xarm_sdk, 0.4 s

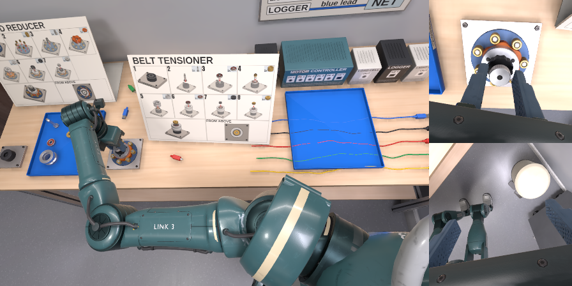R 388 -354 256, 0 0 -100, 0 -100 0, 110. L 39 746 72, 0 0 -100, 35 -94 0, 32. Base. Camera -14 255 790, 28 28 -92, 52 -85 -10
right.set_servo_cartesian([387.9, -354.4, 256.2, -180.0, 0.0, 0.0])
right.set_gripper_position(850)
left.set_servo_cartesian([39.0, 745.6, 72.3, -180.0, 0.2, 20.4])
left.set_gripper_position(246)
base.move(0.0, 0.0, 0.0)

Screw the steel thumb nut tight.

left.set_servo_cartesian([38.7, 745.9, 72.2, -179.9, 0.2, 36.5])
base.move(-0.1, 0.0, 0.0)
